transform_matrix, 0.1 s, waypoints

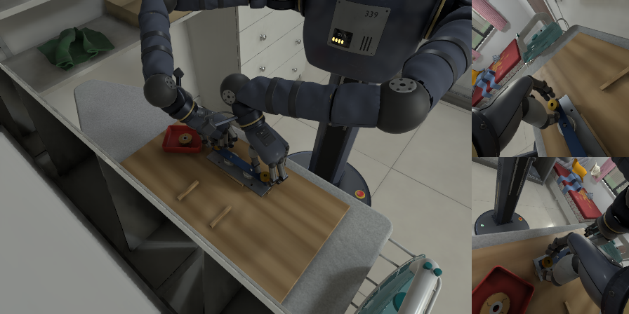R 444 -219 936, 0 0 -100, -51 86 0, 33, tips 15 23 124, 24 71 126, 7 71 125, -10 41 66, -21 39 59. L 473 -58 935, 0 0 -100, -26 -96 0, 33, tips 15 -23 124, 24 -71 125, 6 -72 125, -10 -40 66, -22 -39 60. Base. Camera 859 129 1536, -52 -36 -78, -52 85 -5
right matrix: -0.863 -0.506 -0.002 0.444 -0.506 0.863 0.003 -0.219 0.001 0.003 -1.000 0.936; gripper: 0.033; thumb: 0.015 0.023 0.124; index: 0.024 0.071 0.126; middle: 0.007 0.071 0.125; ring: -0.010 0.041 0.066; little: -0.021 0.039 0.059
left matrix: 0.964 -0.265 0.002 0.473 -0.265 -0.964 0.000 -0.058 0.002 0.000 -1.000 0.935; gripper: 0.033; thumb: 0.015 -0.023 0.124; index: 0.024 -0.071 0.125; middle: 0.006 -0.072 0.125; ring: -0.010 -0.040 0.066; little: -0.022 -0.039 0.060
base: 0.000 0.000 0.000

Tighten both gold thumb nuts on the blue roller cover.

right matrix: -0.874 -0.485 -0.002 0.445 -0.485 0.874 0.001 -0.220 0.001 0.002 -1.000 0.935; gripper: 0.022; thumb: 0.015 0.028 0.124; index: 0.024 0.064 0.126; middle: 0.007 0.066 0.125; ring: -0.010 0.041 0.065
left matrix: 0.957 -0.290 0.002 0.473 -0.290 -0.957 0.000 -0.058 0.002 0.000 -1.000 0.935; gripper: 0.023; thumb: 0.015 -0.028 0.124; index: 0.024 -0.067 0.125; middle: 0.006 -0.067 0.125; ring: -0.010 -0.041 0.065; little: -0.021 -0.039 0.060
